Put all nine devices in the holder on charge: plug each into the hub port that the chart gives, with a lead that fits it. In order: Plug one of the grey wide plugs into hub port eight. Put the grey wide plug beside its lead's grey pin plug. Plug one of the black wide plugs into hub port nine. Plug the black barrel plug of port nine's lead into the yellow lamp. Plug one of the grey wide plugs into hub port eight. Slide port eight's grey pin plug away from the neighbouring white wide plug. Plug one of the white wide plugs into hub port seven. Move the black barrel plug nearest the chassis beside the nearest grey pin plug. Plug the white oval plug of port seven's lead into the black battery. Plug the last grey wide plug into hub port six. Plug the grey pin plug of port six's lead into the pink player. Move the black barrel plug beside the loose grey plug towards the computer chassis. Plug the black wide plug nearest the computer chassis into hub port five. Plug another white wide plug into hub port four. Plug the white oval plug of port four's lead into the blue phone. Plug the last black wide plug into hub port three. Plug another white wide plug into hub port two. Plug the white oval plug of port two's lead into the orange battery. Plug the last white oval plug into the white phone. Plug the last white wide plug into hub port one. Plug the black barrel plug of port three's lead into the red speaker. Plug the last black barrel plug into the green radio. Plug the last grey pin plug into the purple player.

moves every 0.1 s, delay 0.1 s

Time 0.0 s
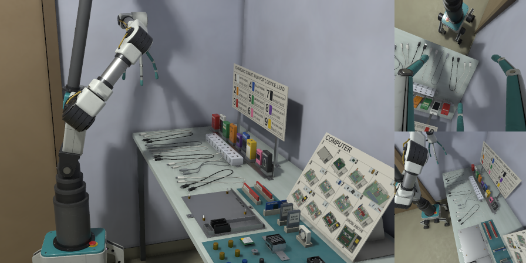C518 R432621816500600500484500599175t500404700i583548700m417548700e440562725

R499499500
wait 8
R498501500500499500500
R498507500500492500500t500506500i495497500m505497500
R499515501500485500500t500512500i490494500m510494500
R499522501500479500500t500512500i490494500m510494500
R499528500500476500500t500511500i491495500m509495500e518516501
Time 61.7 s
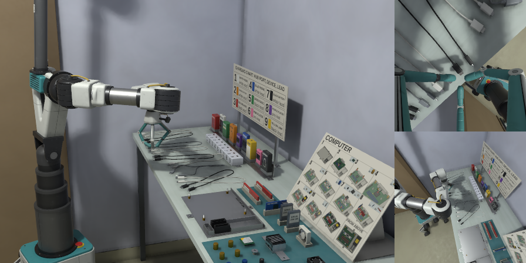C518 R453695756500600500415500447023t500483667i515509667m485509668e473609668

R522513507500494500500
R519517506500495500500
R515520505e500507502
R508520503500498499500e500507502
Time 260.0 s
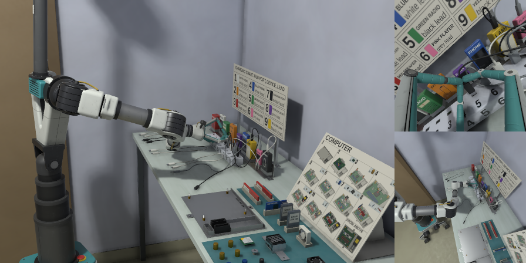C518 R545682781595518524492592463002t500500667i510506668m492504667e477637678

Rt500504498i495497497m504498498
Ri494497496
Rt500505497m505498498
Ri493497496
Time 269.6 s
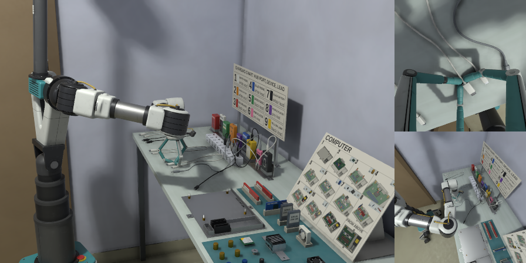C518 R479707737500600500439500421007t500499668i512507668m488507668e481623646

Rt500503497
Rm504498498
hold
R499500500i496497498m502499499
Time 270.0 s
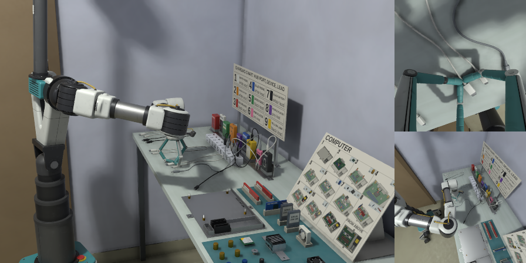C518 R479707737500600500439500421002t500499667i510507667m492504666e481623646

hold
hold
Ri495497498m503499499
Ri495496498
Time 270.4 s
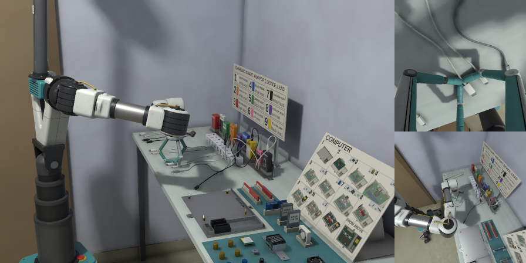C518 R479707737500600500439500421002t500499667i510507667m492504666e481623646

hold
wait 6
R499495500
R499491500
R499485501
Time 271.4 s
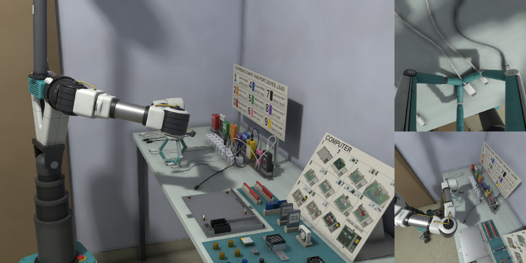C518 R479707737500600500439500421002t500499667i510506667m492504666e481623646

R499481501i496497498m502499499
R499476501t500502499m501500499
R499475500
R499480500
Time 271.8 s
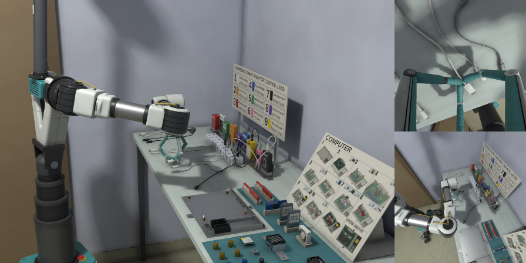C518 R479702737500600500439500421002t500499667i510506667m492504666e482621645

Ri497498499
hold
hold
hold
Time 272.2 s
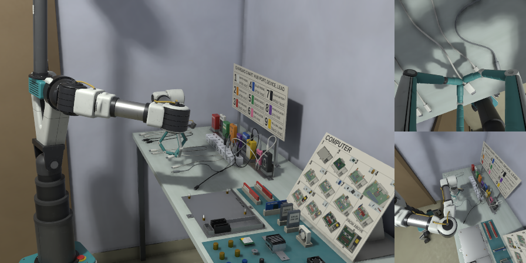C518 R479697737500600500439500421003t500499667i510506668m491505666e482619645

R504486504500500498500
R510474509501501495500
R518464517503503489500
R523463523504504483500
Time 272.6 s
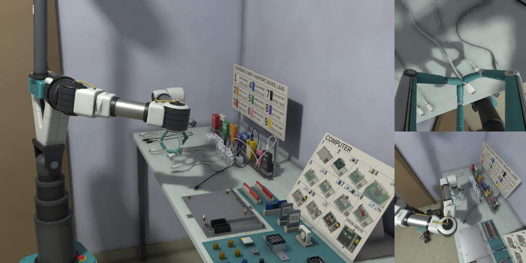C518 R481694738502600501439502421003t500499667i510506668m491505666e482618646

R526466528506505479500
R527471530506505478500
R527476531507505477500e502494519
R527480530507505477500
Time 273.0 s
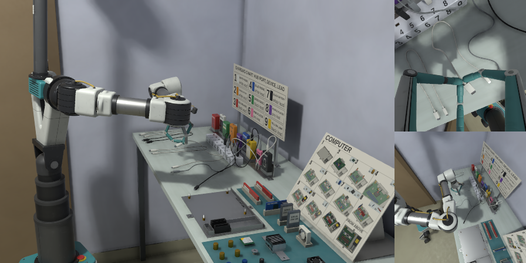C518 R490683746522597505437518425003t500499667i510506668m491505666e483615651

R526483530508504477500
R525485530508504477500
R525487530508504477500
R525490530508504477500
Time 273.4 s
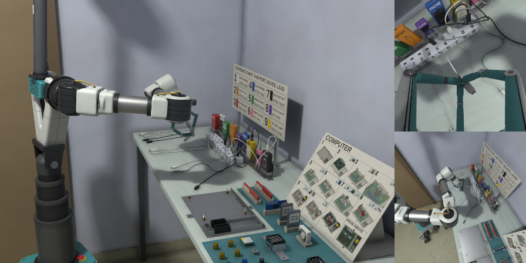C518 R501677756546588511440540430003t500499667i510506668m491505666e484614658

R526491529509504477500
R526493529509504477500
R526495529510504477500
R527496530510503477500
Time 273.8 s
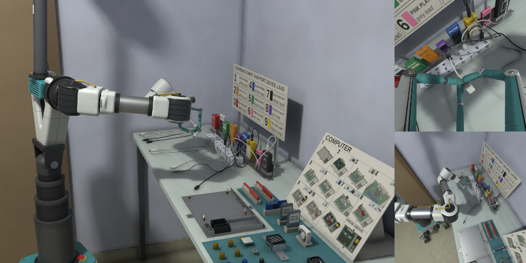C518 R512673766567573516450559437003t500499667i510506668m491505666e483617666

R528498531510503477500i496497498
R530500532510502477500m502499499
R533505533510502477500t500503498i495497497m503498499
R536508534510502477500e490519530
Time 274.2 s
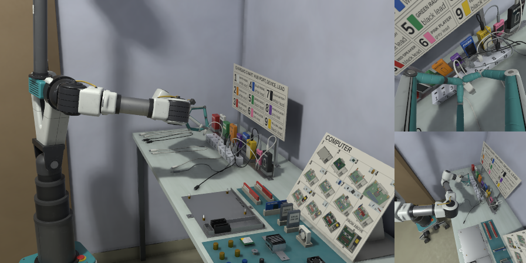C518 R522671776583552519464576446003t500499667i510506668m491505666e482622675

R536514532508501480500
R535518529507500483500t500504498i494496497m504498498
R529520521
R522518513
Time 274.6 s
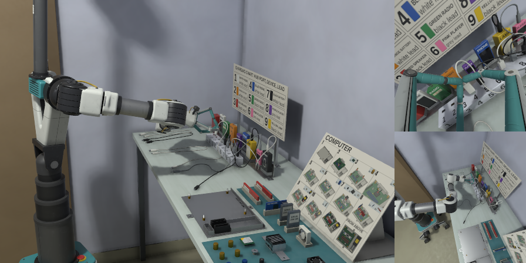C518 R535674787593530521482587455002t500499667i510506667m492504666e478628685

R513511507i494496497m504498498
Rt500503499i496497498m502499499
Rt500502499i497498499m501500500
hold
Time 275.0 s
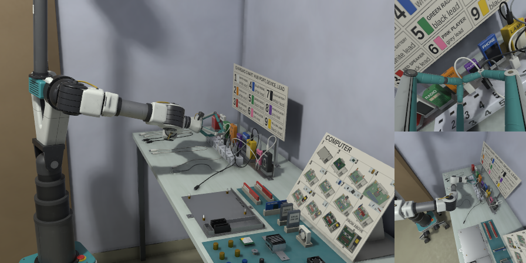C518 R541679791594525522486589456001t500500667i510506667m492504666e476632689

hold
hold
hold
R497498499501500499500
R495498498502499497500
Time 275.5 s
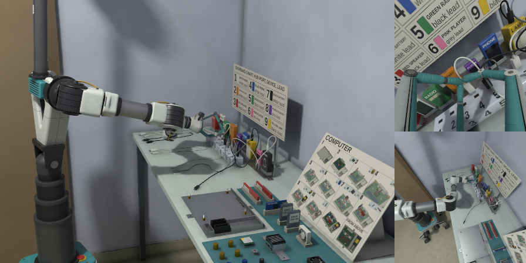C518 R542679791594525522486589456002t500499667i510506668m492505667e476632688

R494499496504498496500
R493499495505497496500
R493499495505497496500
R494499495
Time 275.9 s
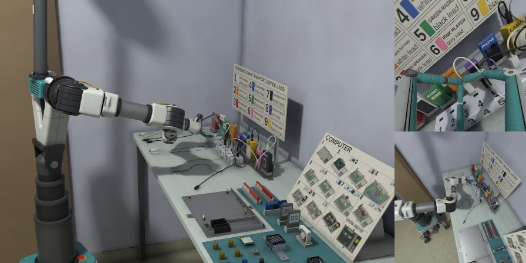C518 R540679790595521525491591460002t500499667i510506668m492505667e476633687

R495501497502499498500
R498502500
R500503501
R502503503
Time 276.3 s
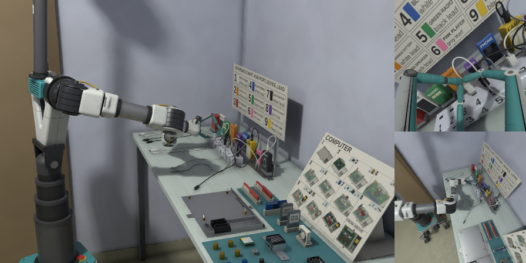C518 R539679789595518527493592462002t500499667i510506668m492505667e477634685

R502503503
R502504503
R502504503
R502503503
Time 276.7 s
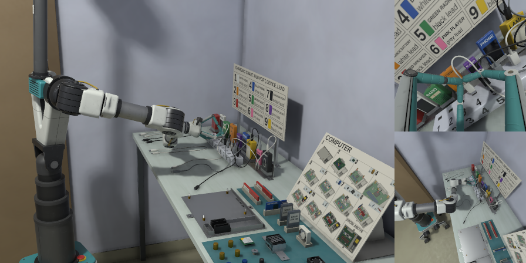C518 R540681790595518527493592462002t500499667i510506668m492505667e476635686

R501502502
R500502501
R499503500
R499503500
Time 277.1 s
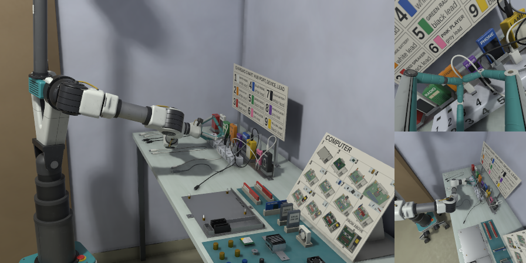C518 R541682790595518527493592462002t500499667i510506668m492505667e475636687

R499503500i496498498
Rm502499499
Rt500504498i495498497m503499498
Ri494497497
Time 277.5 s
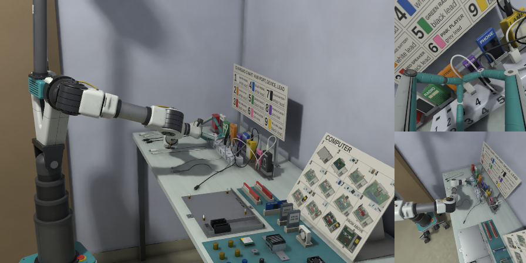C518 R541682790595518527493592462002t500499667i510505668m492504667e475636687

Rm504499498
Rt500505497i493497496m504498498
hold
R498502500498501504500
R498503500496501509500
R497503500495501513500
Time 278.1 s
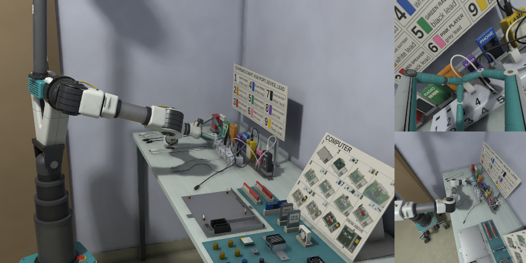C518 R541683790595519526492592462002t500499667i510505668m492504666e475636687

R497503500495502515500
R497504500494502516500e504486501
R496504500494502516500
R497504500494502516500
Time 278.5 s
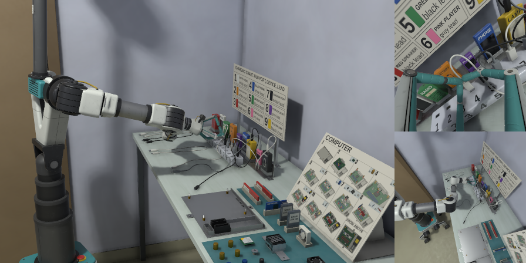C518 R540684790591535523478588457002t500499667i511504668m492504666e476633687

R497505500495502516500
R497507500496501512500
R497509500
R497510499
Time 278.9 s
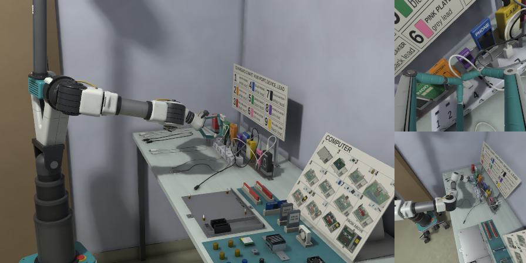C518 R540686790584550519463580453002t500499667i512503668m492504666e477628688

R498511498
R498512498
R498513497
R499514498
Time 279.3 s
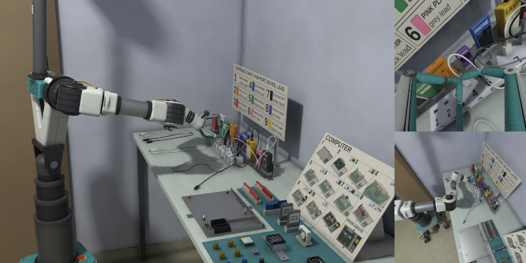C518 R539687790583552519461579452003t500499667i514501668m492502665e477629688

R499515498
hold
hold
hold
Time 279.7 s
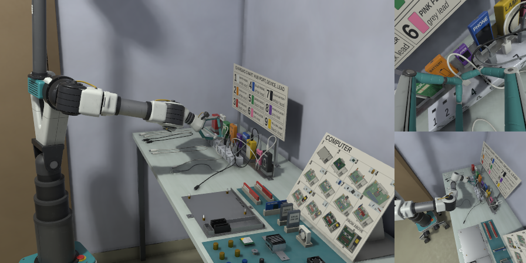C518 R539689790583552519461579452004t500498667i514501668m491502666e477630688

R499505499t500504498i491500497m504501499
R499500500500500500500t500496500i496502498m500504500
R499499500t500487500i501505499m495507501
Rt500485501i502506500m493508502
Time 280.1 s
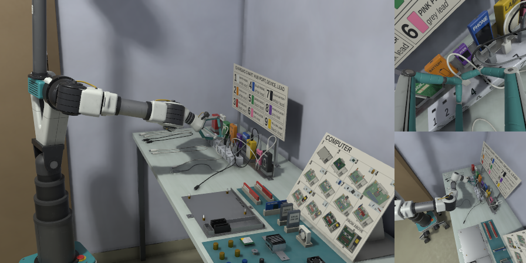C518 R539689790583553519460579452005t500496666i514501668m491501666e477629688

R498498500t500486501i503507500m493509502
R497499500t500495501i502507501m493508503
R496499500t500499500i501506501m493508503
R496499500i500505501m493508503
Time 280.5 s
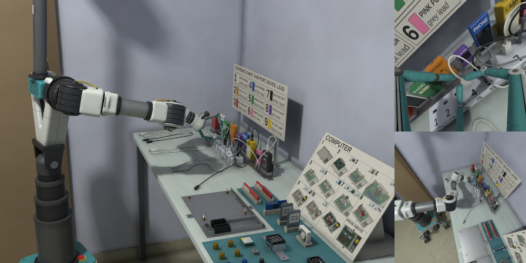C518 R539688790583553519460579453022t500481668i516508667m487506666e477629687

R494499500t500501500
R493499499m495507503
R491497498i500498500m495507503
R489495498i500497500
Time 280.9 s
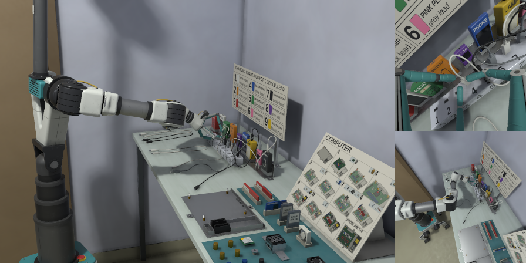C518 R538687790583553519460579453025t500482668i516512668m484509668e477629687

R488493497
R487490497m503497499
R484489497500500499500m504495498
R484488497m504495498
